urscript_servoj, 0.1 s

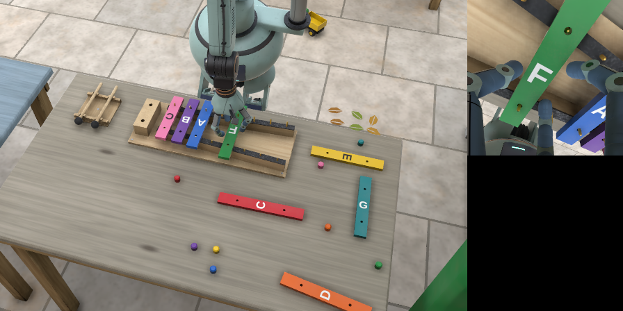R joints -12 22 134 10 14 93, 317 92 67, 1 8 -100, 0 -100 -8, 55, tips 0 -36 147, 30 18 146, -30 18 146. Torso joints 264. Base. Camera 1268 356 1235, -58 -15 -80, -26 97 0
servoj([-0.2096, 0.3848, 2.3415, 0.1731, 0.2511, 1.6155])
rq_move(157)
set_thumb([0.000, -0.036, 0.147])
set_index([0.030, 0.018, 0.146])
set_middle([-0.030, 0.018, 0.146])
set_torso([0.264])
set_base([0.000, 0.000, 0.0000])

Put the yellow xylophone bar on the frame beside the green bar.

servoj([-0.3050, 0.3424, 2.3182, 0.0953, 0.3118, 1.6729])
rq_move(140)
set_thumb([0.000, -0.040, 0.146])
set_index([0.035, 0.020, 0.146])
set_middle([-0.035, 0.020, 0.146])
